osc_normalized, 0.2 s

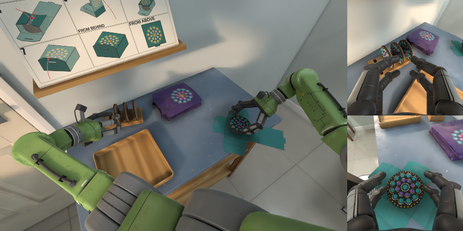R 460 -111 856, 4 74 -67, 100 -5 0, 81, tips 18 -49 147, 18 48 147, -18 50 146, -18 -50 146. L 593 381 917, 59 -64 -50, -66 -73 15, 21, tips 18 18 146, 18 -19 146, -18 -19 146, -18 19 146. Base. Camera 159 273 1399, 60 -19 -77, -32 -95 -2

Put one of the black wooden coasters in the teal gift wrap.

[0.002, 0.002, 0.001, 0.000, 0.000, 0.000, -0.29, 0.000, 0.000, 0.000, 0.000, 0.000, 0.000, 0.000, -0.008, 0.002, 0.000, 0.007, 0.003, 0.142, 0.182, -0.075, -0.076, 0.164, 0.226, 0.67, 0.000, 0.000, 0.000, 0.000, 0.000, 0.000, 0.000, 0.000, 0.000, 0.000, 0.000, 0.000, 0.000, 0.000, 0.000]
